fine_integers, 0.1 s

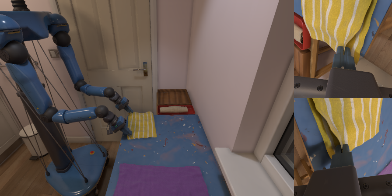R 586 -201 847, 63 6 -78, 77 7 63, 2. L 563 40 846, 63 5 -78, -78 -7 -63, 2. Base. Camera 767 -930 1504, -7 87 -48, 100 5 -5
58639,-20076,84659,17485,19226,6769,181,56264,4031,84588,-18975,17421,-6176,180,0,0,0

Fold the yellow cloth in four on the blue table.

58647,-20077,84706,17466,19235,6768,920,56278,4030,84672,-18958,17421,-6177,780,10,-3,0
